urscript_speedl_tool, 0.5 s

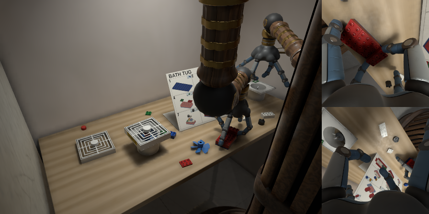R 519 463 1058, 0 100 0, -84 0 -54, 42, tips 0 -31 163, 146 0 157, 0 31 163, -146 0 157. L 332 639 839, 0 100 -1, -79 0 61, 56, tips 0 38 171, 119 0 176, 0 -38 171, -116 0 177. Base. Camera 1432, -1 51 86, 100 2 0

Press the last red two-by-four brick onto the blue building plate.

speedl(in_tool([0.000, 0.000, 0.000, 0.00, 0.00, 0.00]), a=5) # right
rq_move(200) # right
set_thumb([0.000, 0.000, 0.000]) # right
set_index([0.000, 0.000, 0.000]) # right
set_middle([0.000, 0.000, 0.000]) # right
set_ring([0.000, 0.000, 0.000]) # right
speedl(in_tool([0.004, -0.001, 0.018, 0.00, 0.00, 0.00]), a=5) # left
rq_move(200) # left
set_thumb([0.000, 0.000, 0.000]) # left
set_index([0.000, 0.000, 0.000]) # left
set_middle([0.000, 0.000, 0.000]) # left
set_ring([0.000, 0.000, 0.000]) # left
set_base([0.000, 0.000, 0.000])
